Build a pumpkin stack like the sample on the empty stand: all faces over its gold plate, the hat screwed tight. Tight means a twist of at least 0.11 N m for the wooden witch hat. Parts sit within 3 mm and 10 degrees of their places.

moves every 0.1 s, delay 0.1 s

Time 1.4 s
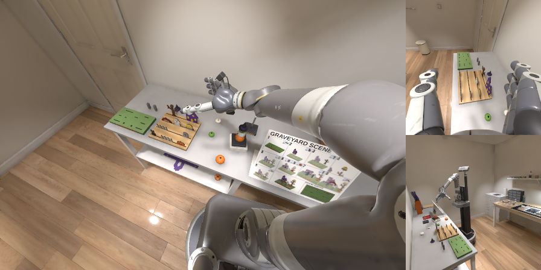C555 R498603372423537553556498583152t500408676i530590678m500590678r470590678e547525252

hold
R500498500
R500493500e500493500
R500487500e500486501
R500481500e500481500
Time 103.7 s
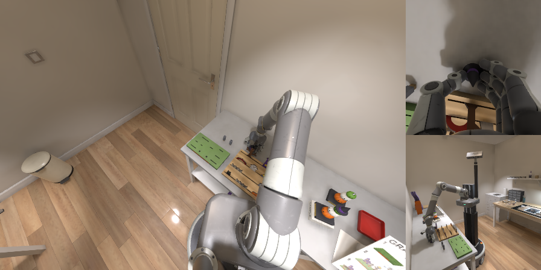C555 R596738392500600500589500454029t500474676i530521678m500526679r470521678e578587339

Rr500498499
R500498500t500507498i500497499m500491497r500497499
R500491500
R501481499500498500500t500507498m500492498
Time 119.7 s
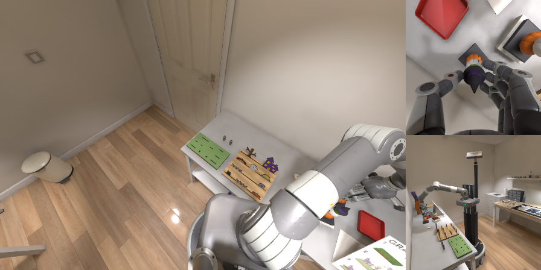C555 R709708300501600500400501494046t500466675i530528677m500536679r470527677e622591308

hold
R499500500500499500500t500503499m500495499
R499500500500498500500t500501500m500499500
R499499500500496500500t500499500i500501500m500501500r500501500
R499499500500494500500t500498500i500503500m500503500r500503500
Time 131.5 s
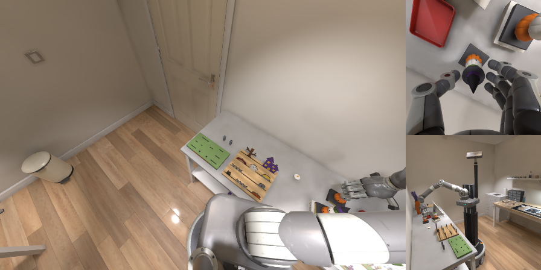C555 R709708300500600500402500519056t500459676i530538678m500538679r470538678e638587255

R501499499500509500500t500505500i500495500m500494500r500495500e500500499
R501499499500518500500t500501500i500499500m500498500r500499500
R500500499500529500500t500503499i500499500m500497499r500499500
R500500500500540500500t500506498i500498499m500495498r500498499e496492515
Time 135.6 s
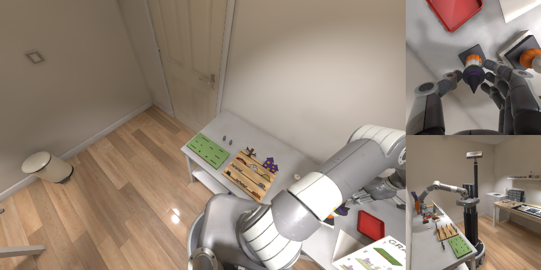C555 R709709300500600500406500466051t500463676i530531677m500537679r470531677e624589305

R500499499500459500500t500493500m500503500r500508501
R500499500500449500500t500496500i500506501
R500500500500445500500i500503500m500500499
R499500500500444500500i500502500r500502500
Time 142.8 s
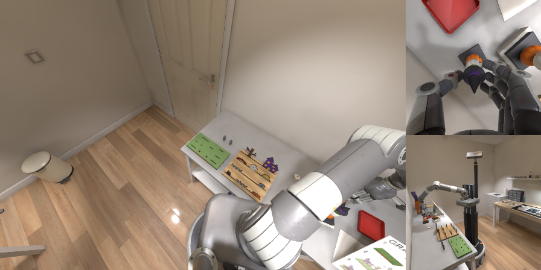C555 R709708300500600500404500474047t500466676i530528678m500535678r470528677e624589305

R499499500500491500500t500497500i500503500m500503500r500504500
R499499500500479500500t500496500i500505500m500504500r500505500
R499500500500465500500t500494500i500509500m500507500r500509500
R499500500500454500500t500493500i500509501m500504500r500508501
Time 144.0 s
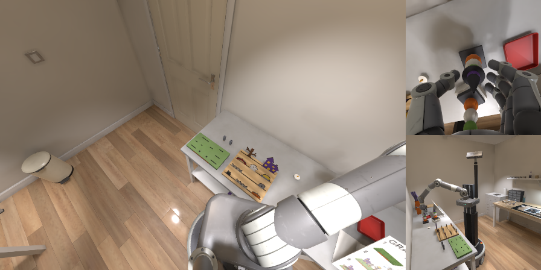C555 R708708300500600500559499419060t500457676i530540678m500541678r470540678e629582288

R499500500500444500500
R499500500500444500500
R500500500500444501500
R500500500500445501500
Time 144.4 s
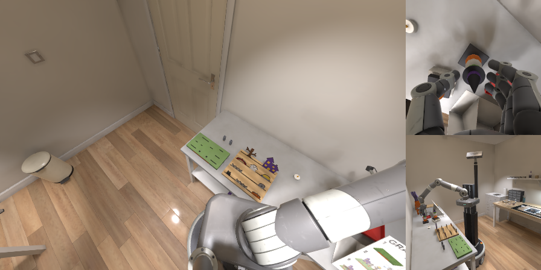C555 R708708300501600500600499493060t500457676i530540678m500541678r470540678e631580280

R500501499500446500500
R500500499500447500500
R499500499499447500500
R500500500499446500500e504503482
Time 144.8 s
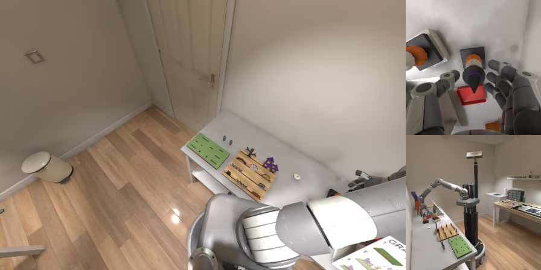C555 R708708300500600500572500570060t500457676i530540678m500541678r470540678e633581273

R500500501500446500500
R501499500500448500500
R500500500500449500500
R500500500500449500500
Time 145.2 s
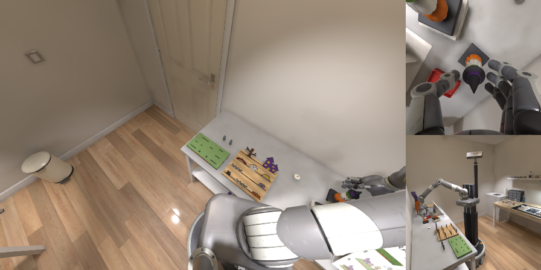C555 R709708300501600500498500600060t500457676i530540678m500541678r470540678e635582265

R500500499500449500500
R500500500499449500500
R500500500499449500500e504507486
R500500501500451500500e506512477
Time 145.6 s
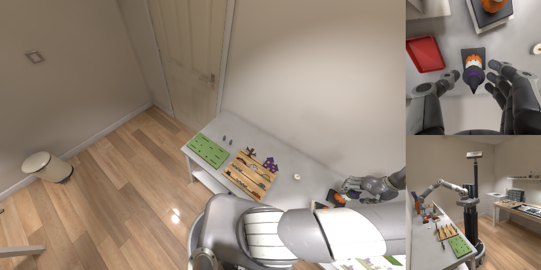C555 R709708300501600500427501569060t500457676i530540678m500541678r470540678e636584260

R500500500500458500500e506514476
R500500499500468500500
R500500501500482500500
hold
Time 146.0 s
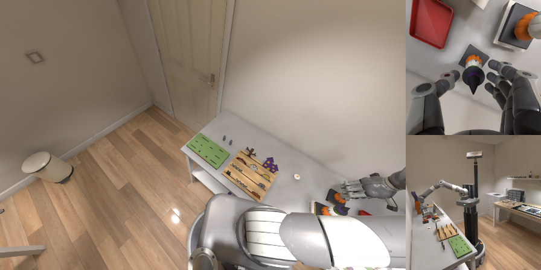C555 R709708300501600500402501518060t500457676i530540678m500541678r470540678e638589252

hold
hold
R500500499500502500500t500505500i500495500m500495500r500495500
R500500500500504500500m500489500
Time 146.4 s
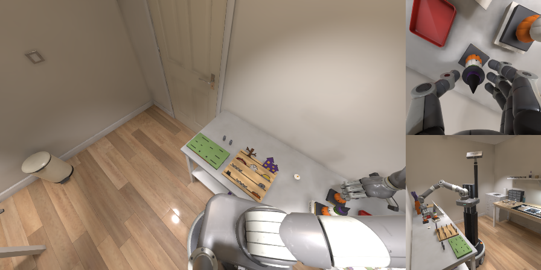C555 R709708300501600500401501516060t500457676i530540678m500541678r470540678e638589252

R501500500500506500500t500505500i500495500m500495500r500495500
R501499500500509500500t500506500i500494500m500494500r500495500
R501499499500518500500t500506500i500494500m500500499r500495500
R501500499500529500500t500502500i500499500m500498500r500499500
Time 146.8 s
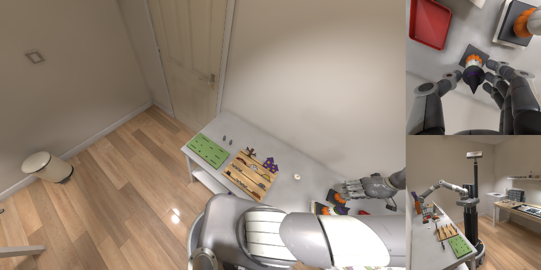C555 R709708300500600500404500529049t500463676i530534678m500535679r470534678e639589252

R500500499500540500500t500503499i500500499m500496499r500499500e497492512
R499499499500547500500t500506498i500499499m500493499r500498499
R499499499500550500500t500510497i500496499m500491498r500496499
R499500499500550500500
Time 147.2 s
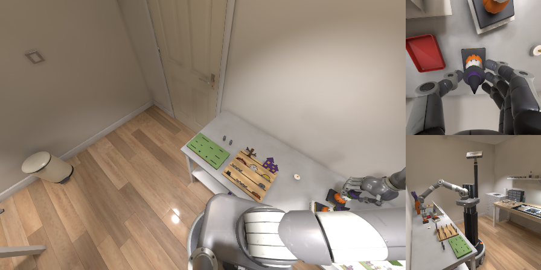C555 R709709300500600500440500580047t500466676i530532678m500536679r470532678e638586256

R499500499500550500500t500510498i500495499m500490498r500496499
R498499500500550500500m500488498
R498499500500551500500r500497500
R499499501500553499500t500508498i500498500
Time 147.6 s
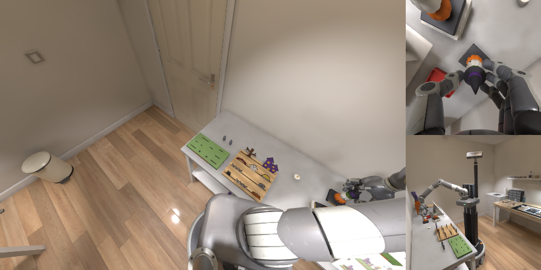C555 R708709299500600500514500599045t500468675i530527677m500537679r470528677e636584262

R499499501500553499500t500507498i500499500m500489498r500499500
R499499501501553500500t500506499i500500501
R499500501501553500500t500504499i500501500m500490498r500501500
R499499501500553500500t500503499i500502500r500502500e496498513
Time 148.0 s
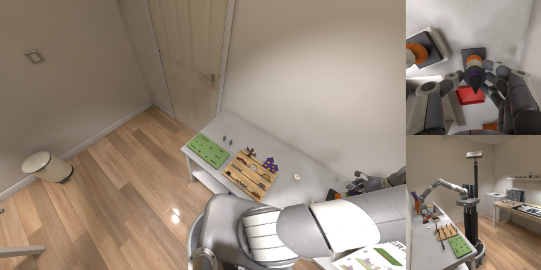C555 R708709300500600500582500557045t500468676i530526677m500537679r470526677e634581269

R499499501500553500500i500502500m500491498
R500500500500553500500
R500500500500553500500t500505499m500490498
R499500501500553500500t500507499i500499500m500489498r500499500
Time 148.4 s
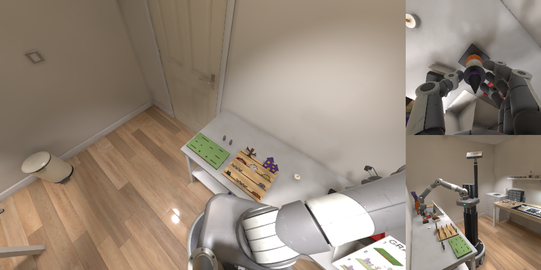C555 R708708300500600500598500479046t500467676i530528677m500536679r470528677e632580275

R500499501500548500500t500508498i500498500m500488498
R500499501500543500500
R500499501500538499500t500507498i500499500m500489498
R500499500500534499500t500506499
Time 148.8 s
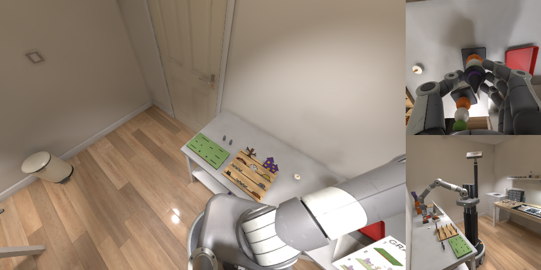C555 R708709301500600500561500420046t500467676i530526677m500537679r470527677e630581283

R500499500500531500500t500505499i500501500m500490498r500501500e497500507
R501499500500528500500t500505499
R503499500500526499500
R501499500500525500500t500504499
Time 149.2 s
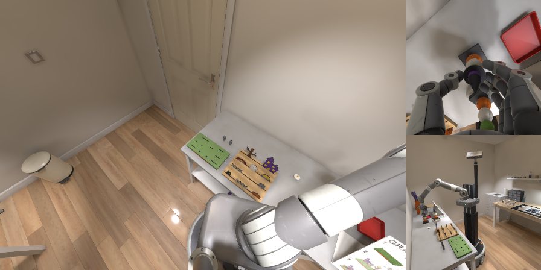C555 R708709301500600500519500402045t500467676i530527677m500536679r470528677e629581287

R500499500500525500500i500501500
R500499500500524500500t500505499
R500499500499523500500
R500499500499522500500t500508498i500499500m500489497r500499500
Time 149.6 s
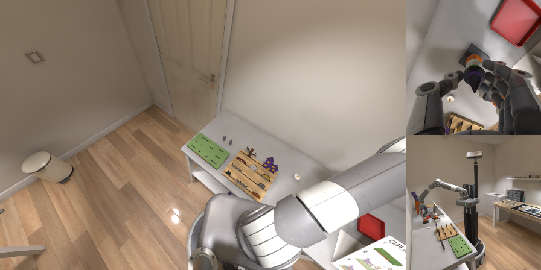C555 R708709301500600500481500402046t500466676i530528677m500536679r470528677e628582290

R500500500500521500500
R500500500500520500500m500490498
R500499500500514500500
R500499500
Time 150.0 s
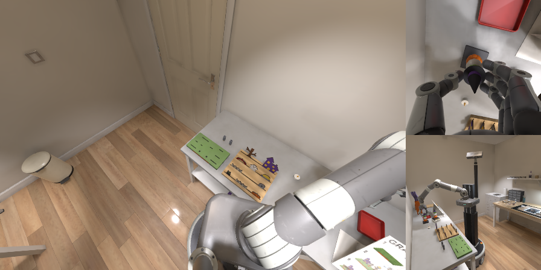C555 R709709301500600500452500412046t500467676i530527677m500536679r470527677e627584294

Rt500506499m500490498
Rr500501500
Ri500501500
Rt500505499
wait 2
Rt500506498
hold
Ri500499500
Rt500507498r500499500
R500498500500501500500t500510498i500498500m500488497r500498500
R500498500500503500500t500514496i500496499m500486496r500496499
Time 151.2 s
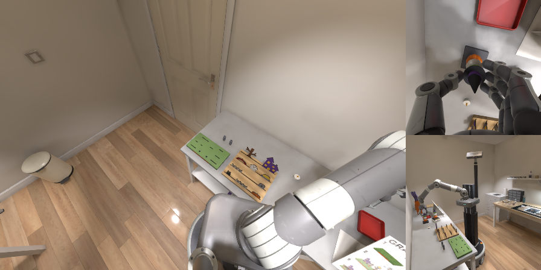C555 R709709301500600500451500413046t500467676i530527677m500536679r470528677e627584294

R500499500500505500500m500485496
R500499500500506500500i500497499r500497499
R500498500500509500500t500513497m500484496r500498500
R500498500500513500500m500483496
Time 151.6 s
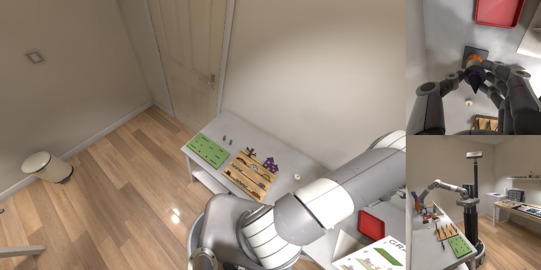C555 R709709301500600500446500416045t500468675i530524676m500537679r470524676e627584295

R500498500500516500500
R500498499499516500500
R500498499499515500500t500511497m500485496e498500503
R500498499500512500500
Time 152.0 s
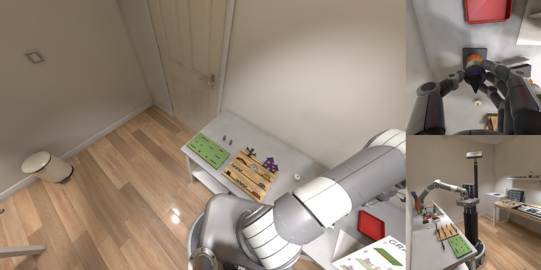C555 R709709301500600500430500429046t500468676i530524676m500537679r470523676e626585297

R500498499500508500500t500510497m500484496r500501500
Rm500483496
Rm500484496
hold
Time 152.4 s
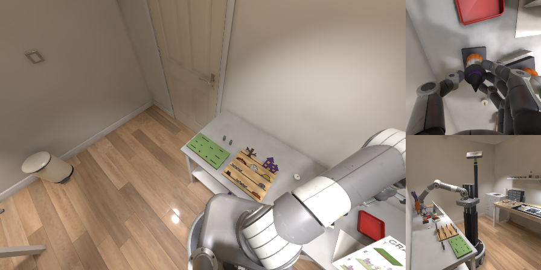C555 R709709301500600500422500438045t500468676i530524676m500537679r470524676e626585297

hold
Rt500507498m500490498
Rt500502500i500499500m500498500
Rt500499500i500501500m500501500r500501500
Rt500498500i500503500m500502500r500503500
Rt500497500i500504500m500503500r500504500
Rt500495499i500508500m500505499r500508500
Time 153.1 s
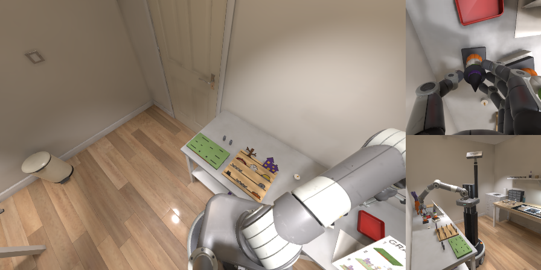C555 R709708301501600500422500438050t500466676i530525676m500538679r470525676e626585297

Rt500491499i500512501m500507499r500512501
Rt500493500i500511501m500503499r500512501
Ri500508501m500499499
Ri500505501m500497500r500505501
